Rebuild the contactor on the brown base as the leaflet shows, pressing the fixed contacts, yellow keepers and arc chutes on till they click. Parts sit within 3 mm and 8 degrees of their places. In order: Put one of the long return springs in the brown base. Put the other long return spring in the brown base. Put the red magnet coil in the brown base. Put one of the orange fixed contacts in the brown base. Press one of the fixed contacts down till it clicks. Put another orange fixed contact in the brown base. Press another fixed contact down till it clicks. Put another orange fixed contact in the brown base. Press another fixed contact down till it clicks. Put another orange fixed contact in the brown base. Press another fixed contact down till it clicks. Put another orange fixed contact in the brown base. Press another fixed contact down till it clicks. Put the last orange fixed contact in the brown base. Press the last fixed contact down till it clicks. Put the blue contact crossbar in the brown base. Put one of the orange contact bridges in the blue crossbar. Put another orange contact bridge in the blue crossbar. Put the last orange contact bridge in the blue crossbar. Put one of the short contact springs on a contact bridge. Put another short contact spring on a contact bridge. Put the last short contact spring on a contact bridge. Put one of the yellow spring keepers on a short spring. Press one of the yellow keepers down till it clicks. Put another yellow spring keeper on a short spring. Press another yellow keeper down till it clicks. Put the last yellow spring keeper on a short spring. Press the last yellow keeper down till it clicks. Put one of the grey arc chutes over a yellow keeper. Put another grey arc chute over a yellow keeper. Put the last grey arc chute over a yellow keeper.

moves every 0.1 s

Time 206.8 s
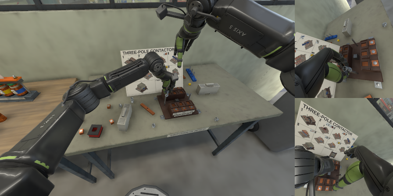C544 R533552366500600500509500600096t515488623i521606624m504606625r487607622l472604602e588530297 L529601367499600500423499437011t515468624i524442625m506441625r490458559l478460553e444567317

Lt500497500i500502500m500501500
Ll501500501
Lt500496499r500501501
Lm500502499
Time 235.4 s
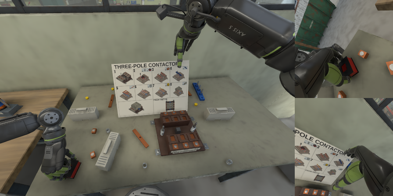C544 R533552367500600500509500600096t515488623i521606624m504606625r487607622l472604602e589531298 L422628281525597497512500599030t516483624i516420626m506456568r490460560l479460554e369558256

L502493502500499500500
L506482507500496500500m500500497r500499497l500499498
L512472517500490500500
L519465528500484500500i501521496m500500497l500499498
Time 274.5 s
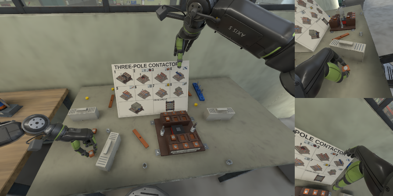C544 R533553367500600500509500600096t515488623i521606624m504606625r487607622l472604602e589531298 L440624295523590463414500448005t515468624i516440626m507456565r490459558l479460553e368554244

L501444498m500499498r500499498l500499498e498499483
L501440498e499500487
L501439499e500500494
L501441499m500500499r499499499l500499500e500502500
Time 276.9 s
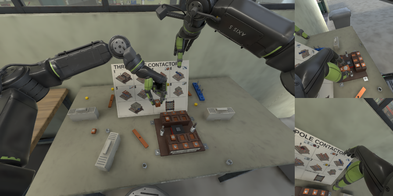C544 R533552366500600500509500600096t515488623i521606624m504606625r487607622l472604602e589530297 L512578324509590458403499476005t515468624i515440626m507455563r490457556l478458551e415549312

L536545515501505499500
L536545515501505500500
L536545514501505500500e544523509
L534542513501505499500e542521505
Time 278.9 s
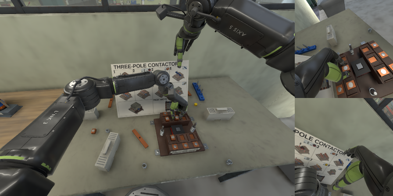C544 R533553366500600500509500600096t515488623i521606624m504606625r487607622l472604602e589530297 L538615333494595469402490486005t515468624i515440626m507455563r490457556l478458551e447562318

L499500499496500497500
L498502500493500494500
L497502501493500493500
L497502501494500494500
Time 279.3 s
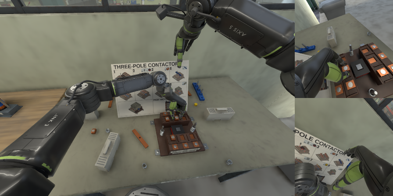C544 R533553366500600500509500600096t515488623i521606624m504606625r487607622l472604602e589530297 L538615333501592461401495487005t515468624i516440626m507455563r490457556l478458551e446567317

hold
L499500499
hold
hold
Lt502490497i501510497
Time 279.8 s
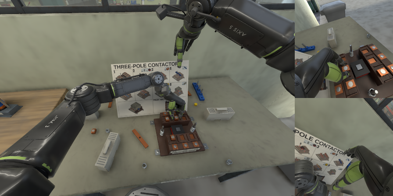C544 R533553366500600500509500600096t515488623i521606624m504606625r487607622l472604602e589530297 L538615334503591458401498487005t515468624i516440626m507455563r490457556l478458551e445568317

Lt501497499i501503499
Lt500501500i500499500
Lt500503500i500497500
Lt500504500i499494500
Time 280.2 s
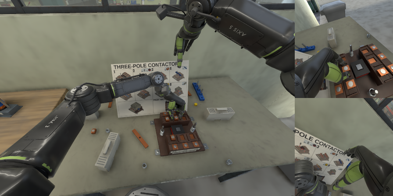C544 R533553366500600500509500600096t515488623i521606624m504606625r487607622l472604602e589530297 L538615334503591458401498487008t515470624i516439625m507455563r490457556l478458551e446568317

Lt500507500i499491500m500501505r500501504l501502503
L499500499t500508500i499491500m500501504l500501503
Lt500508500i499490500m500501508r500502506l500501504
Lt500509501i499490501
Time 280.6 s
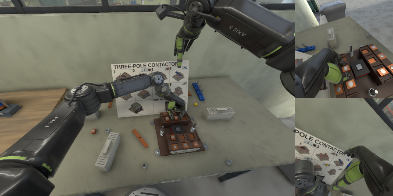C544 R533553366500600500509500600096t515488623i521606624m504606625r487607622l472604602e589530297 L538615334503591458401497487010t516472623i516436624m507457568r490459560l478459554e446568317

Lt499509501i498490501m499499504r500500502
L500499499t499502501i499495501m499499503r500500504l501501504
L500492499t500496500i500501500m500500501r500500502l501501502
L498486498501501501500t500491498i501507499m500500497r500499498l501500499
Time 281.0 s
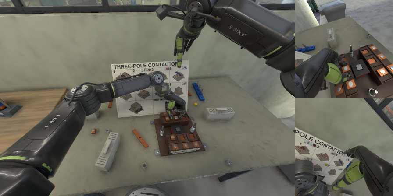C544 R533553366500600500509500600096t515488623i521606624m504606625r487607622l472604602e589530297 L538614334503591458401497487013t515472624i515433624m506456573r490460565l478461558e446568317

L491485496507503507500t501489497i502510498m500500497r500500497e497477503
L485489494513505512500t499506502i499496502m500500502r500500502l500500502
L488495495510503509500t499510503m500500502r500501503l500500502
L495501497503501503500m500500502r500500502
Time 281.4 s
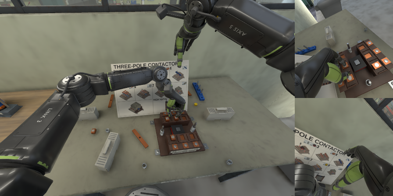C544 R533552366500600500509500600096t515488623i521606624m504606625r487607622l472604602e589530297 L533610333490595471401487491011t515471624i515434625m506457572r490460565l478460558e444558319

L499506499m500500502r500500501l500500501
L500508500r500500501
L500510499i500498500
L498511499l501501501
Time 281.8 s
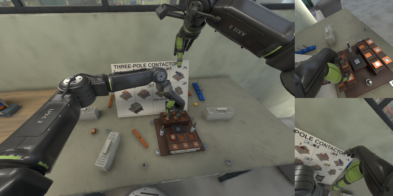C544 R533552367500600500509500600096t515488623i521606624m504606625r487607622l472604602e589530297 L533612333491595471401488491013t515475625i516437624m506457574r490460566l478460559e444559319

L497510498i499493501
Li498492502
Li498491502
Li498490503
L496507499t500502500i498487503
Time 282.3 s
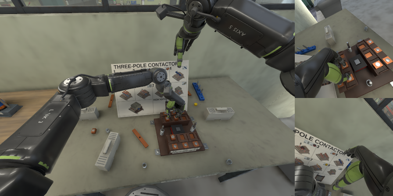C544 R533552367500600500509500600096t515488623i521606624m504606625r487607622l472604602e589530298 L534612333492595471401488491013t515475625i516437624m506457574r490460566l479461560e444560319

L494497498i498485503
L489487498i498485502
L472487496501500500500i498489501
L453492494501501498500i500503499e453497494
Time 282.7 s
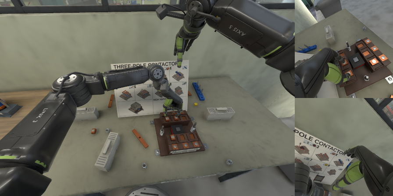C544 R533553367500600500509500600096t515488623i521606624m504606625r487607622l472604602e588530297 L527608332490595471401487491023t515476625i514421627m506457574r490460566l479461560e437558318

L443496493501501498500i501508499e446500489
L441498493501500498500e447502485
L442500493500500498500e449504481
L444500494500501498500e453504478
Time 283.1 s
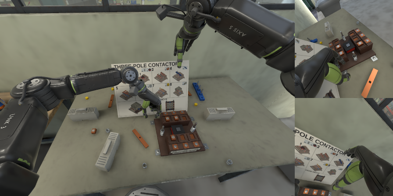C544 R533553366500600500509500600096t515488623i521606624m504606625r487607622l472604602e589530297 L503608330494596473401491491019t515477625i515429626m506457574r490460566l479461560e414558311

L444501494501501498500e453503473
L444503494501501498500e457502471
L444504494
L444506494500501499500
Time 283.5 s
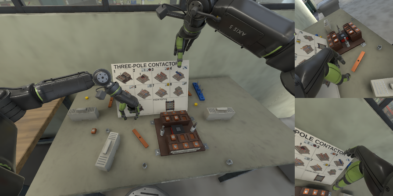C544 R533552366500600500509500600096t515488623i521606624m504606625r487607622l472604602e589530297 L478609328496597474400494492019t515477625i515429626m506457574r490460566l479461560e394559298

L445506494501501498500
L445508494
L446508494500500498500
L446509494500501498500e479497468
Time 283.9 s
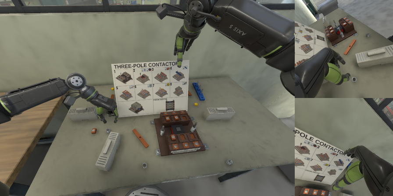C544 R533552367500600500509500600096t515488623i521606624m504606625r487607622l472604602e589530297 L453613326500597475400498493019t515477625i515429626m506457574r490460566l479461560e380561282

L449508495501501499500
L456507495501500499500
L468508496
L481507497500501500500
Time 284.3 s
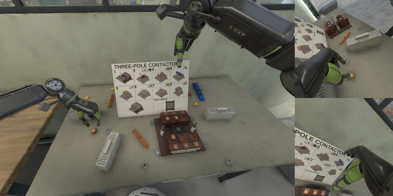C544 R533552367500600500509500600096t515488623i521606624m504606625r487607622l472604602e589530298 L434617324502597477400500493019t515477625i515429626m506457574r490460566l479461560e375560271

L492503498
hold
hold
hold
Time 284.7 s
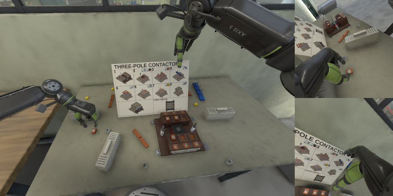C544 R534552367500600500509500600096t515488623i521606624m504606625r487607622l472604602e589530297 L431618324502597476400500494019t515477625i515429626m506457574r490460566l479461560e374560270

L501509499t500499500i500502500
L501518499500501500500t501494499i501507499m500500499r500500499l500500499
L501520499t500499500i500502500m500500501r500499500
L501518500t500499500m500500501r500500501
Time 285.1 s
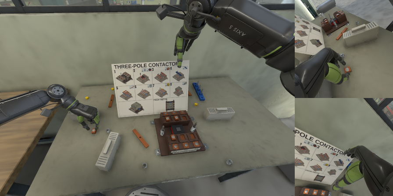C544 R533552367500600500509500600096t515488623i521606624m504606625r487607622l472604602e589530297 L431626324502597476400500495015t515474624i515432626m506457574r490460566l479461559e375562272

L502514499t500501500r500500501
L501509499
L500504499
Ll500500501
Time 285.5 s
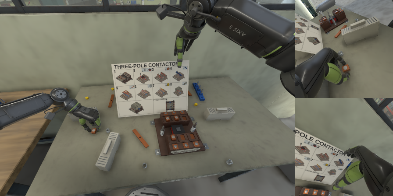C544 R533552367500600500509500600096t515488623i521606624m504606625r487607622l472604602e589530297 L431630324502597476400500495015t515474624i515431626m506457575r490460566l479461560e376563272

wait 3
Lt500496500i500506500
hold
Lt500496500i500507499
Lt500496500i501507499
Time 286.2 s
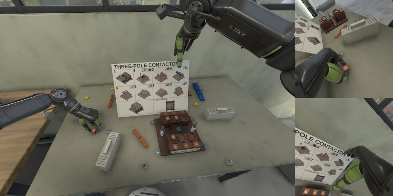C544 R533552367500600500509500600096t515488623i521606624m504606625r487607622l472604602e589530297 L431630324502597476400500495009t515471624i515437626m506457575r490460567l478461560e375563272

L501499499i501506500
Lt500501500i500501500
Lt500495498i500504498m500500499r500500499l500500499
Lt501490497i502509496m500500497r500500497l501500497
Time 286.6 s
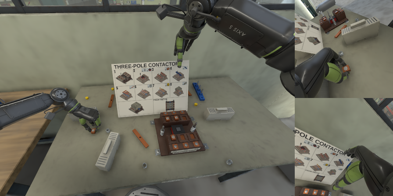C544 R533552367500600500509500600096t515488623i521606624m504606625r487607622l472604602e589530297 L431630324502597476400500495006t515469624i516440625m506457574r490460566l478461559e375563272

Lt501487496i502511496
Lm500500497r500500497l501499497
Lm500500497r500500497l501499497
Lt501489497m500500497r500500497
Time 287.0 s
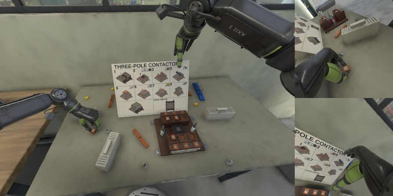C544 R533552367500600500509500600096t515488623i521606624m504606625r487607622l472604602e589530297 L431630324502597476400500495005t515468624i516440625m507456570r490460562l479460555e376563272

Lm500500497r500500497l500500498
L502497499
L509488499m500500497r500499497l500500498
L518478500
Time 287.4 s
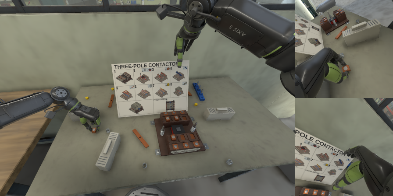C544 R533552367500600500509500600096t515488623i521606624m504606625r487607622l472604602e589530297 L434627324502597476400500495005t515469624i516440625m507456567r490459559l479460553e376563273

L532473500m500500497r500499498l500499498
L544471501e509493519
L550469501500499500500m500499498r500499499l500499499
L551469501
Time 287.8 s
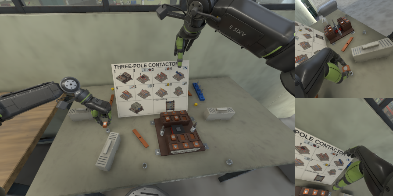C544 R534552367500600500509500600096t515488623i521606624m504606625r487607622l472604602e589530297 L453614325501597476400500494006t515469624i516440625m507456564r490458557l478459551e379561280

L551471501500499500500
L551471500t502489497m500500499r499499499l500499500
L552474498
L554478496501499500500e527493530
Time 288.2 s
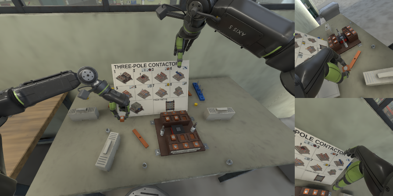C544 R533552367500600500509500600096t515488623i521606624m504606625r487607622l472604602e589530297 L476603325501597476400500493006t516469624i516440625m507455563r490457556l478458551e388559292

L555484494e529492529
L556490492500499499500e533491529
L556496489500499499500e536495527
L555500487500498500500
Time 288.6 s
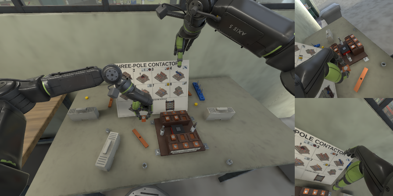C544 R533552367500600500509500600096t515488623i521606624m504606625r487607622l472604602e589530297 L500599321502597476400500492006t516468624i516440625m507455563r490457556l478458551e402555305

L554506485
L554511484
L553513483501499499500e545501518
L552514482
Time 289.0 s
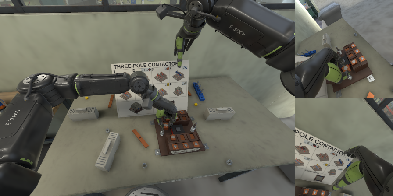C544 R533552366500600500509500600096t515488623i521606624m504606625r487607622l472604602e589530297 L524604314502597476400499490006t516468624i516440625m507455563r490457556l478458551e421555314

L549513483
L543513485500499499500
L528514490
L513514494
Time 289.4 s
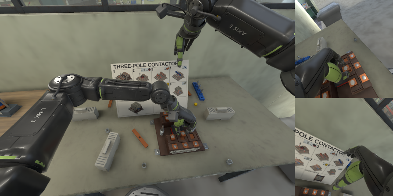C544 R533552366500600500509500600096t515488623i521606624m504606625r487607622l472604602e588530297 L539611309502597476401500490006t516468624i516440625m507455563r490457556l478458551e438558318

L504508498
L500502499
hold
hold
hold
